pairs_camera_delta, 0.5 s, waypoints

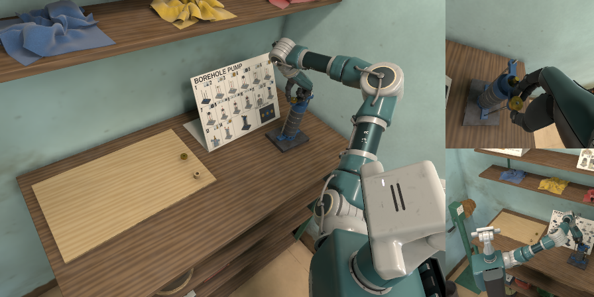R 268 -188 1120, -12 68 72, 98 -5 21, 23, tips 13 28 124, 24 67 125, 6 66 125, -10 41 58, -22 40 53. Base. Camera 886, 12 -68 -72

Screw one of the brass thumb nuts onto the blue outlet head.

position x=+2 y=-1 z=-1 rotation rx=+7.1 ry=-42.9 rz=-45.4 grip=-1 thumb thumb_x=+0 thumb_y=+1 thumb_z=+0 index index_x=-1 index_y=-1 index_z=+0 middle middle_x=+0 middle_y=-1 middle_z=+0 ring ring_x=+0 ring_y=+0 ring_z=+0 little little_x=+1 little_y=+0 little_z=+0 | base forward=+0 left=+1 turn_left=+0.0
